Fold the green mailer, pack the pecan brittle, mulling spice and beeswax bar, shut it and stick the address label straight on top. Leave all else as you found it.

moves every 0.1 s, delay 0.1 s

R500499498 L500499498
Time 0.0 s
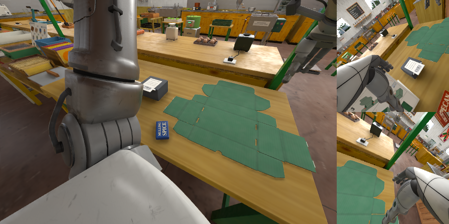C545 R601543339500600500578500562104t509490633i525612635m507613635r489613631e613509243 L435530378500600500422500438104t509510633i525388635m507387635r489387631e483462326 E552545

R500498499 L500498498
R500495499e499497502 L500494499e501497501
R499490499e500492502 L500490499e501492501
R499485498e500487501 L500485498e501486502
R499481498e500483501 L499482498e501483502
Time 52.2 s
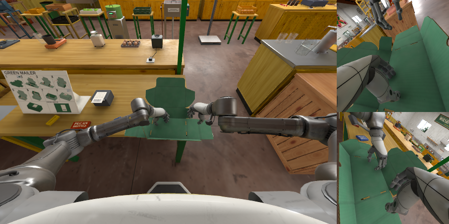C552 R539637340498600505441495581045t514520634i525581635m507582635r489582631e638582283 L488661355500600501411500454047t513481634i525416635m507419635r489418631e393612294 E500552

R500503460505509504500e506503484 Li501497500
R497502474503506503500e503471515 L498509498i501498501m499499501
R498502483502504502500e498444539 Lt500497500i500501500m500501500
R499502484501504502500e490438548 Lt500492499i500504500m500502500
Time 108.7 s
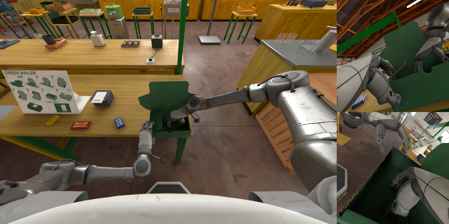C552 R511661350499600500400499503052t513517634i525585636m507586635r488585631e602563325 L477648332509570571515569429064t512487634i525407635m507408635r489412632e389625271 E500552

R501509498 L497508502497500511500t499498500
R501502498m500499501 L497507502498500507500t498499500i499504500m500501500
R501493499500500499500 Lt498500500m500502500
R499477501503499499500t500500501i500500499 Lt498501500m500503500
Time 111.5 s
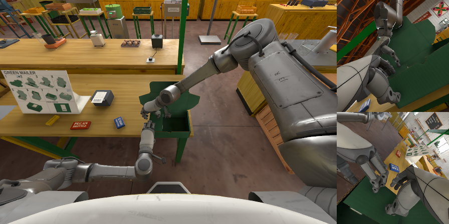C552 R475643353500599517400500504051t513517634i525585635m507584635r488585631e562536336 L476650332500573568505568427059t513483634i525412636m507406636r489413632e391626271 E500552

Lt499500500i499501500r500501500
Lt499501500i499499500
Lt499502500m499503500r500501500
R501501499t500502501i500498500m500498500r500498500 L498500497t499503500i500499500m499503499
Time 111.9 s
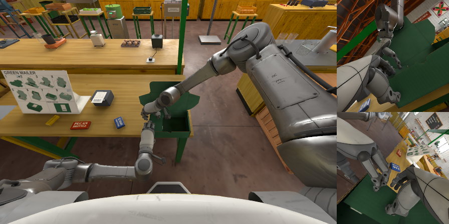C552 R474644353501599517400500503051t513517634i525585635m507584635r488585631e561536336 L476650332500573568505568427058t513484634i525413636m507407636r489412632e391626271 E500552

R501507499t501505500i500495500m500495500r500495500 L491492487499501500500t499504500i500497500m499502499r500498500
R501513499i500495500m500495500 L482483479498503500500t499506500i500495500m499500500r500495500e475486492
R501515498t501504500i500495500m500495500r500495500 L472482484495508502500t499507500i500494500m500497500r500492500e458468497
R501516498t500503500i500495500m500496500r500496500 L465486496493513503500e446450501
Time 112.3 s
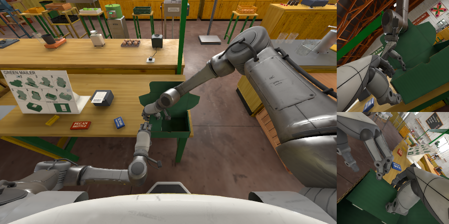C552 R475648353501599517400500503041t514522634i525579636m506579635r488580631e561539336 L470645326503575566500566425067t512490634i525408636m506407635r489407632e381619268 E500552

R500518499t500499500i500499500m500499500r500495500 L462488503491515503500e442437501
R500518499t500503499i500497499m500499499r500495500 L463488504491515502500i500499500e446430499
R501515498i500498499 L463488503491515503500e452425495
R502511498t500505500i500496500m500498500r500496500 L467488502492514503500e462429492
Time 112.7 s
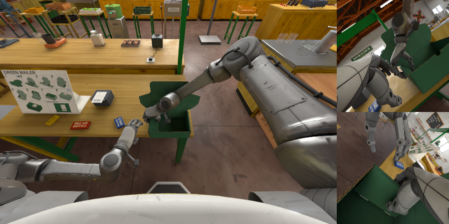C552 R475654352501599517400500503034t515526633i525576635m506577635r488575631e561544336 L457641327512582555483557419071t511493634i525406636m507405635r489405632e364600268 E500552

R502507498t500503500r500499500 L480492500e479456495
Rt500503500i500497500m500498500 L493497499498503500500e493483498
Rt500505500i500496499m500497500
R502502499500500500500t500506500i500495499m500496500
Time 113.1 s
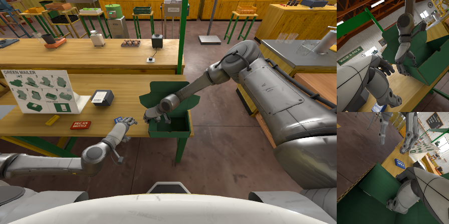C552 R475656353500598517400500503027t515531633i525573635m506575635r488574631e561546336 L449639327516586549474551418071t511493634i525406636m507405635r489405632e354580266 E500552

Rt500506499i499494499m500496499r500498500 L500499500
R501501498t500506499i499493499m500495499 L489496501498505501500
R500501498t500508498i499492498m500495499 L476492502494510502500
R499500498t500509498m500495499r500499500 L477492501494509502500
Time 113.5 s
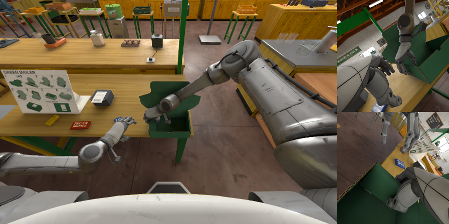C552 R474656352501598517400500503020t516533633i524569635m507571634r488573631e561546336 L445638327517588544468548418071t511493634i525406636m507405635r489405632e350571263 E500552

R499499499t500512497i500493498r500498500 L489495500
R499499499t500513496i500493498m500496499
R498499499t500514496i499492498m500495499r500498500
Rt500515496i499491498
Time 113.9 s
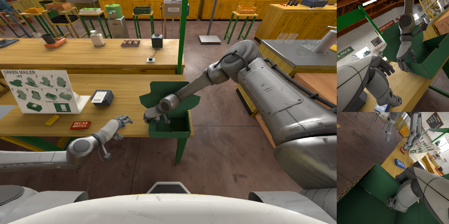C552 R474656352501599517400500503020t516534633i525569634m507570635r488571631e560546336 L442637327518589541464545418071t511493634i525406636m507405635r489405632e349565261 E500552

R498499499t500517495i499490498r500498499
Rt500518494i499489497m499494498r500497499
R500499498t501520494i499488497m499493498
Rt501521493i498487496m500492498r500498500
